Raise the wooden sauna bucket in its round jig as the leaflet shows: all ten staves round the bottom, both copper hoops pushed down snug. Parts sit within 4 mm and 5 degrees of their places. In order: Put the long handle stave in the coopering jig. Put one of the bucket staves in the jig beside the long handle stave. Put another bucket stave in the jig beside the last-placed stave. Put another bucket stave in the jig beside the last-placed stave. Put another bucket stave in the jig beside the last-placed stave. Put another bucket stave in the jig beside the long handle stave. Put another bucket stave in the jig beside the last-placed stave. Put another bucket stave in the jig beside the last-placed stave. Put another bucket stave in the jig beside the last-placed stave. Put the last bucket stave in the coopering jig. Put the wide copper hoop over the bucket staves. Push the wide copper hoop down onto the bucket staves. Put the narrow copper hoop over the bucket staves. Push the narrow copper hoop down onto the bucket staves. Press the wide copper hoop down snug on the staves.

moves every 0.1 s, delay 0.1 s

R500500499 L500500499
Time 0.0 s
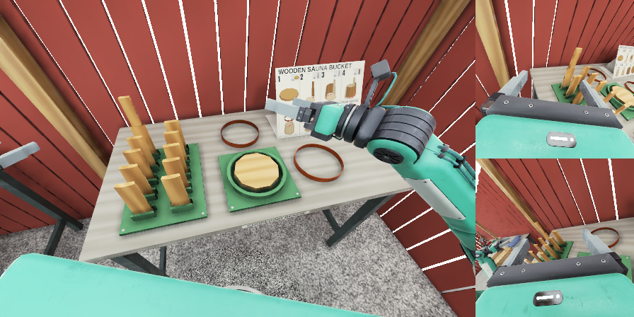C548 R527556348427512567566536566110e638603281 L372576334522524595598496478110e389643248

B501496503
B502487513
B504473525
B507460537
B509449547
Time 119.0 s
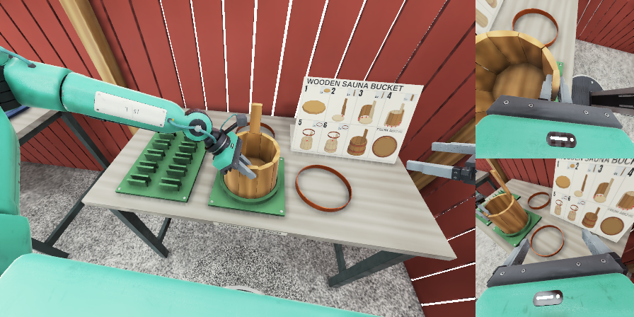C548 R613582332456553572585500552110e661568203 L515611338568572485485494401013e393535332

hold
hold
hold
R499500499500500500460 L499501499500500500540
R499500499500500500460 L499501499500500500540
R499500499500500500460 L500501499500500500540
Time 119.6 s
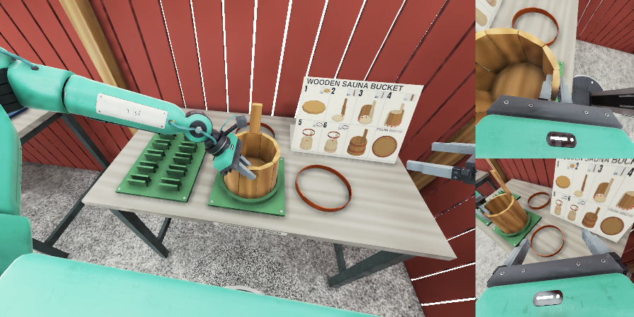C548 R613582332456553572585500552102e661568203 L515612338568572485485493401020e392536333

R500500499500500500460 L500500499501501500540
R500500499500500500463 L499500499501501500536
L499500499500500500500
R499499499
hold
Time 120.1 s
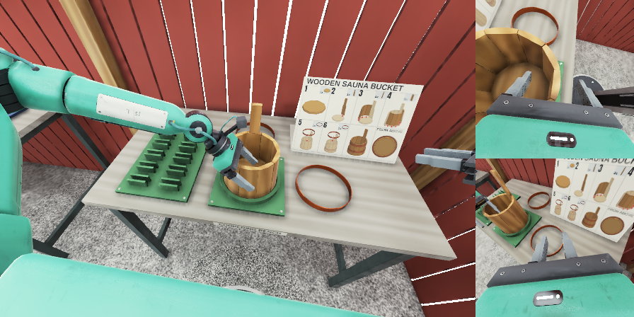C548 R613582332456553572585500552030e661568203 L515612338568572485484494401094e393537333

R498505500500501499500 L496494500
R496515502499504498500 L489485502
R494524504498507497500 L484478503
R493529505497508497500 L482476503e482492486
R493533505496508497500 L482476506500501498500e478499485
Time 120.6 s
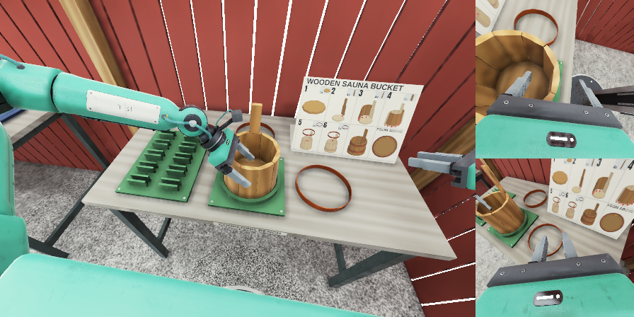C548 R612589333462556574589499546030e662565205 L510606339568572485485493401094e386535328

R494535506496509497500 L482477513500503494500
R493536506496510496500 L480481522499506490500
R493536506495510496500 L478484532498508487500
R493536506495510497500 L477489538498508485500
R493536506495509497500 L476495539497508485500
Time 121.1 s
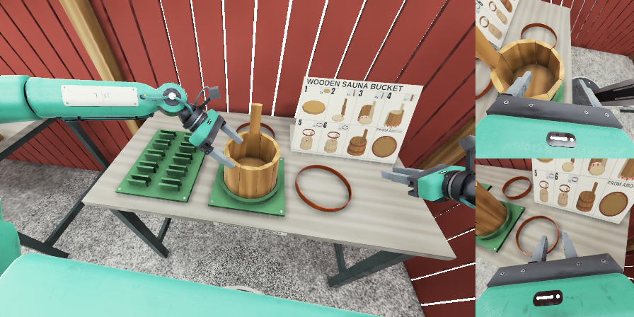C548 R609606336476562574594497533030e664561213 L501596349575563479477495403094e376545323

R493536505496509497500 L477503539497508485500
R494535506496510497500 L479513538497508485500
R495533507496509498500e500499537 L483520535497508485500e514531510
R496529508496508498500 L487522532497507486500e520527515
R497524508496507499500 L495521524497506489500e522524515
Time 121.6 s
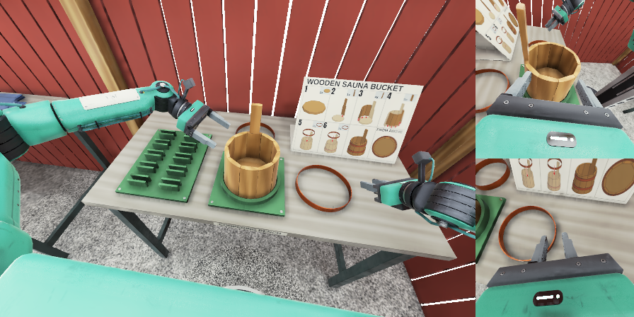C548 R605626341492570571599495516030e665558234 L489601370585536463461498408094e379566326

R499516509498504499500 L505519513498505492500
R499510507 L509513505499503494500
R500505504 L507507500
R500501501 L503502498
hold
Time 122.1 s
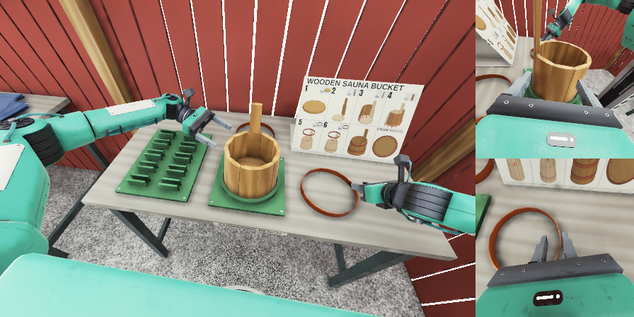C548 R604632344496572570599494511030e664558241 L490607376586525457455500411094e385572329

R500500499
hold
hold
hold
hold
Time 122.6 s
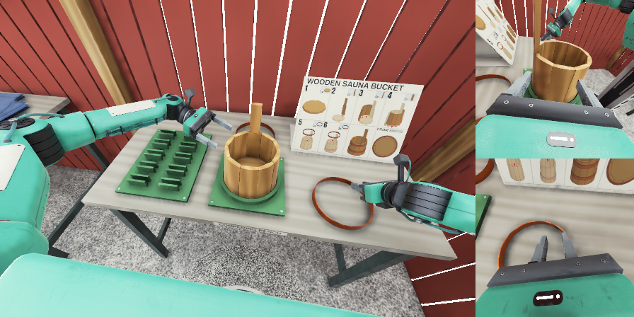C548 R605632344496572570599494511030e664558242 L491607376586526457455500411094e385572330

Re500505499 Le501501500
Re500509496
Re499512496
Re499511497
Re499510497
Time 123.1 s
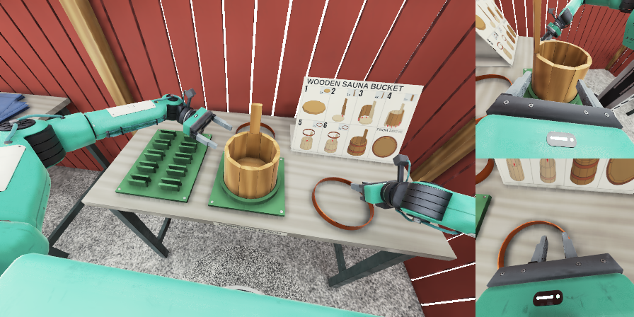C548 R605632344497572570599494511030e664561240 L491608376586526457455500411094e385573329

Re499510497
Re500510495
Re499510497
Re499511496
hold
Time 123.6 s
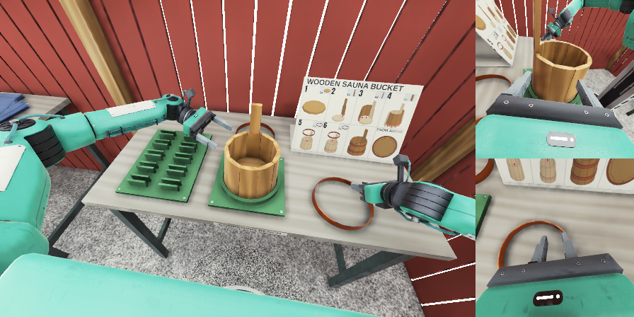C548 R605632345496572570599494511030e664566238 L491608376586526457455500411094e385573329

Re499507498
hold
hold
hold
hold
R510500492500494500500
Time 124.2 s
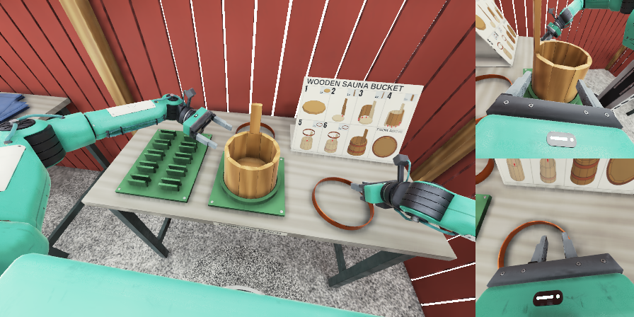C548 R605632345496572570599494511030e664569237 L491608376586526457455500411094e385573329

R521501484499487500500
R528500480500484500500
R526499481500485500500
R519499487500489500500
R511499493500494500500
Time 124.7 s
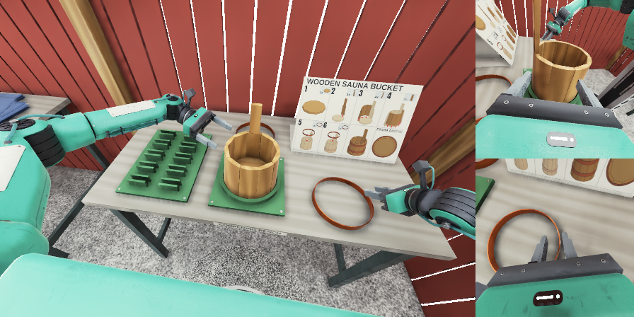C548 R615632337482572567594494532030e664561221 L491608376586526457455500411094e385573330

R504500497
R501500498500499500500
hold
hold
R496510507 L503500497
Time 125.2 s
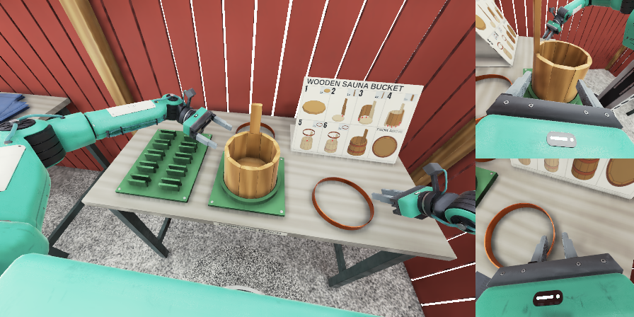C548 R617632336479572566593494536030e664560220 L491608376586526457455500411094e385573329

R493519515 L506500495
R492522518 L508500495
R494519516 L508500495
R495515513 L508500494
R496512510 L507500494
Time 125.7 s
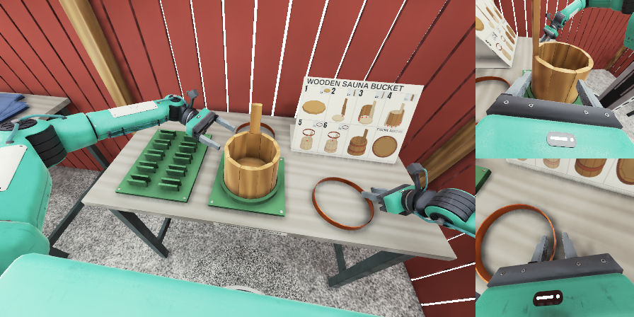C548 R615640343479572566593494536030e664566229 L494608374586526457455500411094e386573330

R498506506 L504500497
R499502501
hold
hold
L500500499
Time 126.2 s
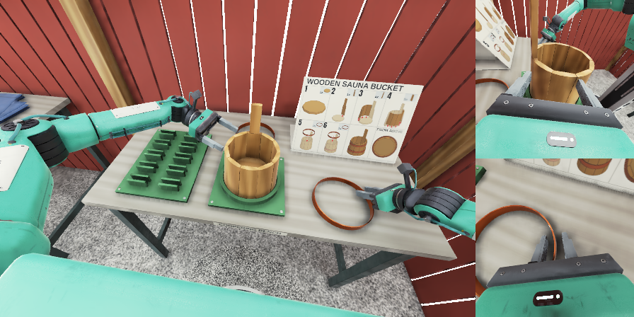C548 R614643346479572566593494536030e664568233 L496608373586526457455500411094e387574330

hold
hold
R500500500 L500500499
hold
L500500499
hold
hold
R500500499500500500470
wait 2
